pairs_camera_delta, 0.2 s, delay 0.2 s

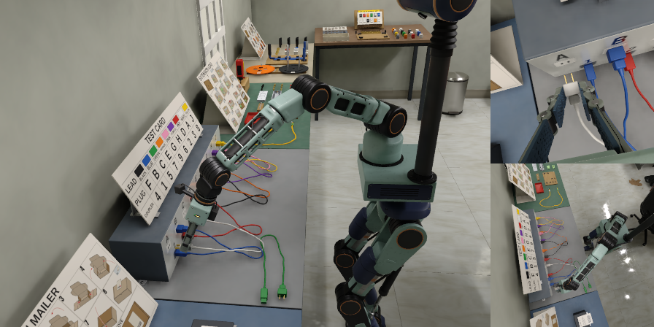R -181 244 1326, -35 78 51, 16 -49 86, 26. Base. Camera 968, -7 -87 -48

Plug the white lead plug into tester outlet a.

position x=-13 y=+0 z=+3 rotation rx=+0.0 ry=-0.5 rz=+0.2 grip=-26 | base forward=+0 left=+0 turn_left=+0.0
